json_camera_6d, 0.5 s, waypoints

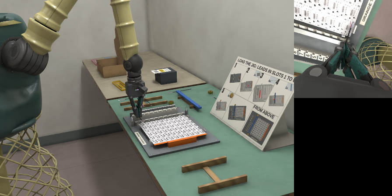R -44 66 1548, 8 94 33, -95 17 -26, 2. Base. Camera 642, -7 -94 -33
{"arm": {"position": [-0.044, 0.066, 1.548], "rotation": [0.304, 0.295, -0.906, -0.950, 0.169, -0.264], "gripper": 0.002}, "base": [0.000, 0.000, 0.000]}

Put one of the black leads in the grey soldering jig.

{"arm": {"position": [-0.045, 0.084, 1.557], "rotation": [0.304, 0.296, -0.906, -0.950, 0.168, -0.264], "gripper": 0.001}, "base": [0.000, 0.000, -0.001]}
